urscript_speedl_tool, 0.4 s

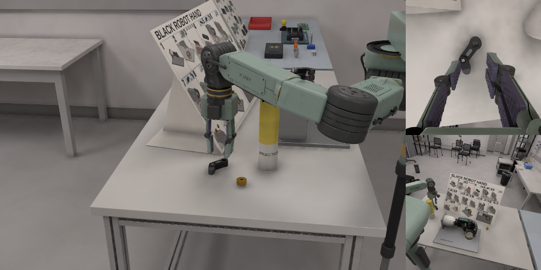R 31 540 1069, 0 100 0, 93 0 -37, 39. Base. Camera 609, -1 43 90, 100 2 0

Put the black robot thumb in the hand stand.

speedl(in_tool([0.034, -0.009, 0.011, -0.01, -0.01, 1.23]), a=5)
rq_move(171)
set_base([0.000, 0.000, 0.000])
